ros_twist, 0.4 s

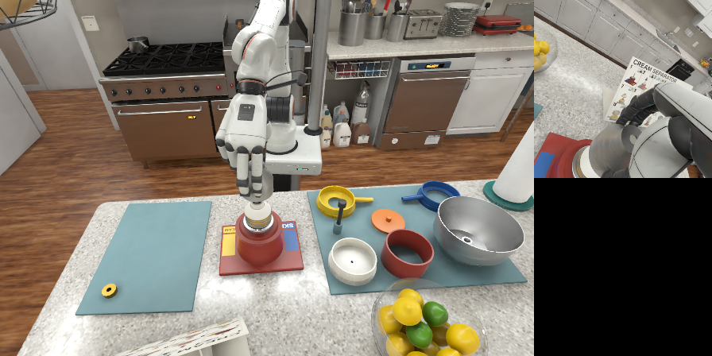R 609 -22 1199, 2 0 -100, 100 -9 2, 75, tips 21 17 177, 34 113 178, 9 114 178, -15 61 80, -31 59 72. Base. Camera 1152 64 1653, -76 -9 -64, -9 100 -3

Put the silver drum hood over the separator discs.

twist: {linear: {x: 0.007, y: -0.002, z: -0.068}, angular: {x: 0.01, y: -0.01, z: 0.00}}
gripper: {position: 0.061}
thumb: {thumb_x: 0.000, thumb_y: 0.000, thumb_z: 0.000}
index: {index_x: 0.000, index_y: 0.000, index_z: 0.000}
middle: {middle_x: 0.000, middle_y: 0.000, middle_z: 0.000}
ring: {ring_x: 0.000, ring_y: 0.000, ring_z: 0.000}
little: {little_x: 0.000, little_y: 0.000, little_z: 0.000}
cmd_vel: {linear: {x: 0.000, y: 0.000}, angular: {z: 0.000}}
